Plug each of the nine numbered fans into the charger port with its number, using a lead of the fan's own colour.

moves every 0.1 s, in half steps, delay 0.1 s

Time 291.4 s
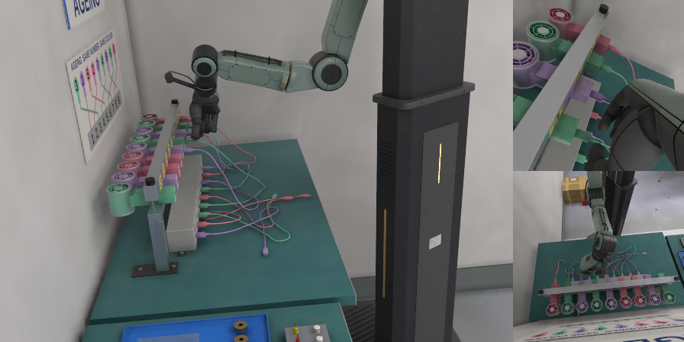C522 R446629645480595475506527596011t522535629i523577631m508552589r487548580e544583640

R557492491499496498500
R554502490501486497500
R539508490504472498500
R526508494504462498500
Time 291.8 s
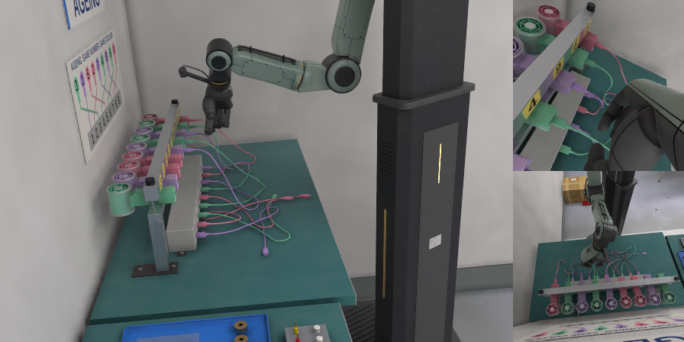C522 R457627644482595474501526596011t522535629i523577631m508552589r487548580e554586641

R522508495503454497500
R522508495504446498500
R522508495506440500500
R522508495506436500500
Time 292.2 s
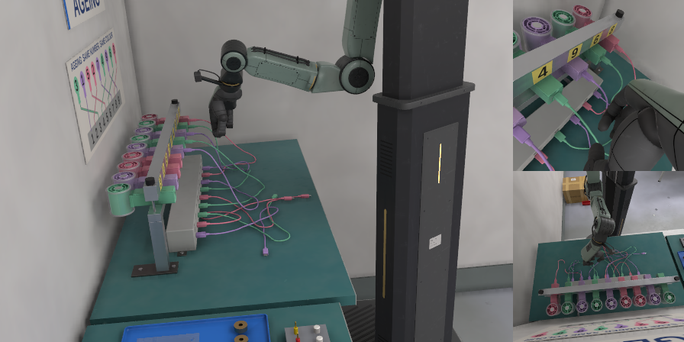C522 R463629642493596473468524592011t522535629i523577631m508552589r487548580e564587642

R520508496504436500500
R520508496504438500500
R517508495505440502500
R517508495506438504500
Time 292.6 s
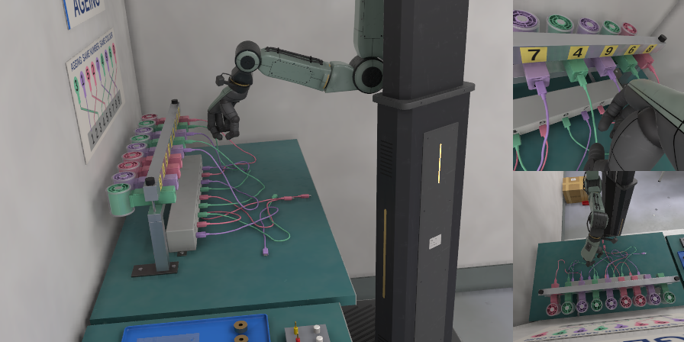C522 R468630641506597477429520567011t522535629i523577631m508552589r487548580e573588644

R519508494506438504500
R518508492504438505500
R517508493503438503500
R517508495504436505500
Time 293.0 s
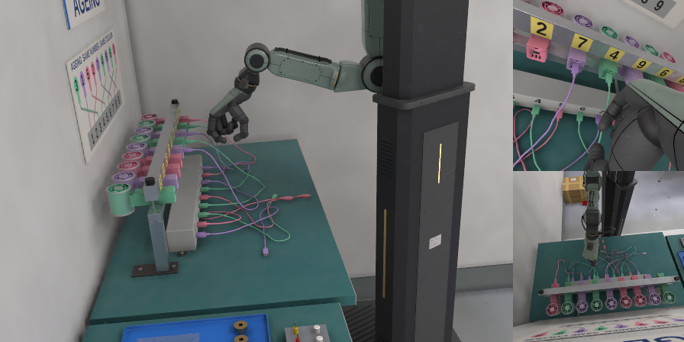C522 R472632640512598486405516528011t522535629i523577631m508552589r487548580e580587644

R517510495502436506500
R517508493500438506500
R518508492500438506500
R518508492502438506500
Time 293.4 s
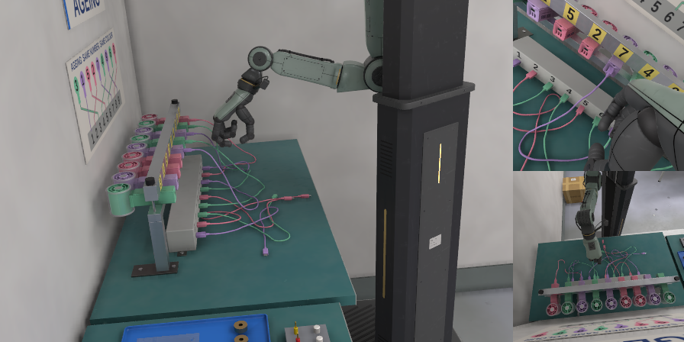C522 R476634639513599495403512481011t522535629i523577631m508552589r487548580e581587643

R518510492502438504500
R518510492500438504500
R520510491498438505500
R522510491498438505500
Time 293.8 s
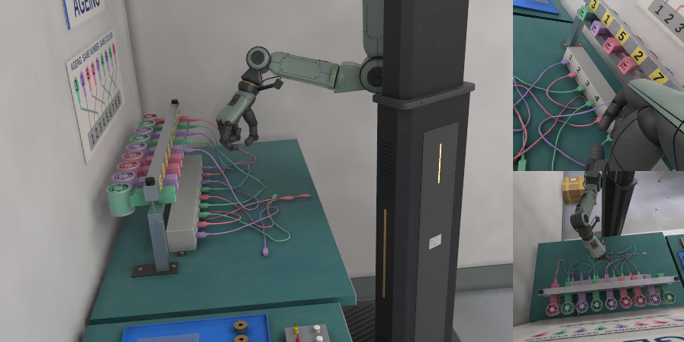C522 R480636638509600501422508439011t522535629i523577631m508552589r487548580e579587643

R523510493498438505500
R525512492497438503500
R526514489496436502500
R528514488496440502500
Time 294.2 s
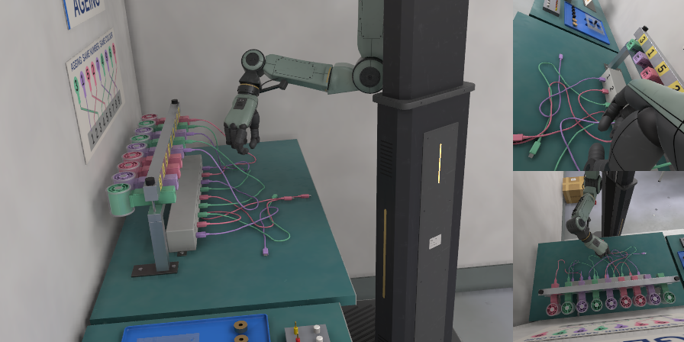C522 R485638636503600503458504409011t522535629i523577631m508552589r487548580e574588644

R528514490496448502500
R530516489496458502500
R537518489498466501500
R551528483497478499500
